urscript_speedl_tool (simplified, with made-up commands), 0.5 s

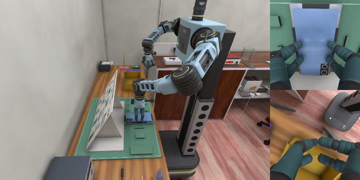R 131 536 1212, 12 99 8, 55 0 -84, 0, tips 1 0 133, 19 13 106, -19 13 105, -19 -12 105. L 34 632 694, 0 100 0, 5 0 -100, 48, tips 19 32 131, 19 -33 131, -19 -33 131, -19 32 131. Base. Camera 676, 1 54 84, 100 -2 0

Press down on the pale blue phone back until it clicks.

right: speedl(in_tool([0.002, 0.000, 0.000, 0.00, 0.00, 0.00]), a=5)
right: rq_move(255)
right: set_thumb([0.000, 0.000, 0.000])
right: set_index([0.000, 0.000, 0.000])
right: set_middle([0.000, 0.000, 0.000])
right: set_ring([0.000, 0.000, 0.000])
left: speedl(in_tool([0.002, -0.001, 0.029, 0.00, 0.00, 0.00]), a=5)
left: rq_move(149)
left: set_thumb([0.000, 0.001, 0.003])
left: set_index([0.000, -0.001, 0.001])
left: set_middle([0.000, 0.000, 0.001])
left: set_ring([0.000, 0.002, 0.001])
set_base([0.000, 0.000, 0.000])
